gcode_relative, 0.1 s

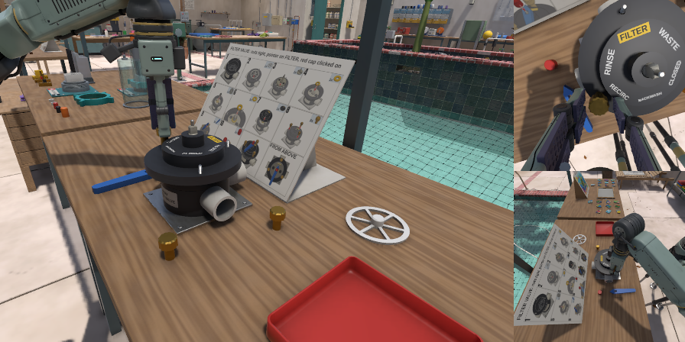R 605 78 147, 0 0 -100, -36 -93 0, 37. Camera 395 -466 331, 56 69 -45, 79 -62 3

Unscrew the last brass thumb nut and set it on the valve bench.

G91 G1 X0.0 Y0.0 Z0.0 A-0.1 B0.1 C0.3 S20.4
